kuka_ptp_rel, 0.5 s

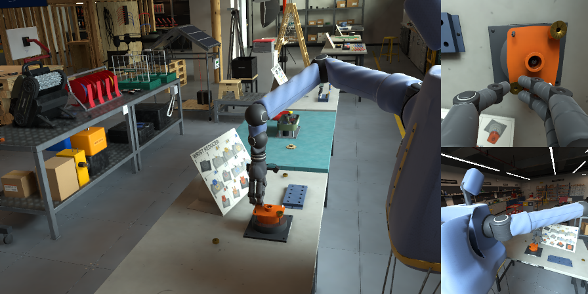R joints 100 54 -114 119 -74 -2 68, 637 -328 102, 0 -1 -100, 8 100 -1, 13, tips 0 -19 177, 15 16 178, -15 18 178. Torso joints 772. Base. Camera 282 1134 871, 31 -89 -33, -95 -31 -5

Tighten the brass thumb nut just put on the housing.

PTP_REL {A1 0.04, A2 -0.09, A3 -0.22, A4 0.09, A5 0.15, A6 -0.03, A7 42.67}
GRIP(0.0)
SET_thumb({thumb_x 0.0, thumb_y -1.6, thumb_z 1.6})
SET_index({index_x 0.0, index_y 2.3, index_z 0.7})
SET_torso({t1 0.9})
